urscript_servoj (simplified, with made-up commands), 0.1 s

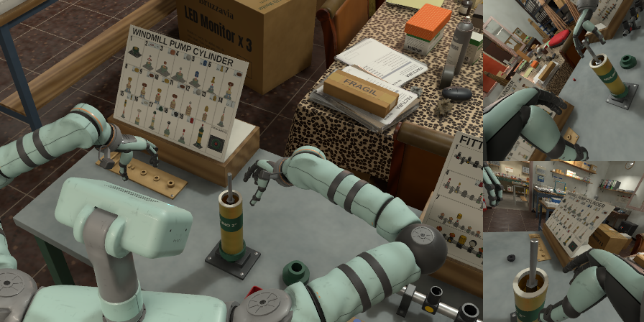R joints 79 84 -66 117 112 -47 57, 481 -165 261, -15 50 -85, 96 29 0, 44, tips 12 1 105, 13 78 106, 5 37 62. L joints 82 58 -42 114 113 -97 58, 466 91 322, 0 0 -100, -71 70 0, 63, tips 12 -1 104, 20 -77 105, 6 -77 105. Torso joints 258. Base. Camera -414 -245 1214, 72 8 -69, 10 -100 -1
right: servoj([1.3836, 1.4645, -1.1508, 2.0355, 1.9537, -0.8199, 0.9866])
right: rq_move(117)
right: set_thumb([0.012, 0.001, 0.105])
right: set_index([0.013, 0.078, 0.106])
right: set_middle([0.005, 0.037, 0.062])
left: servoj([1.4249, 1.0078, -0.7267, 1.9858, 1.9637, -1.6948, 1.0100])
left: rq_move(55)
left: set_thumb([0.012, -0.001, 0.104])
left: set_index([0.020, -0.077, 0.105])
left: set_middle([0.006, -0.077, 0.105])
set_torso([0.258])
set_base([0.000, 0.000, 0.0000])

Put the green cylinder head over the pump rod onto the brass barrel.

right: rq_move(104)
right: set_thumb([0.012, -0.002, 0.105])
right: set_index([0.015, 0.082, 0.106])
right: set_middle([0.005, 0.038, 0.072])
left: rq_move(54)
left: set_middle([0.006, -0.078, 0.105])
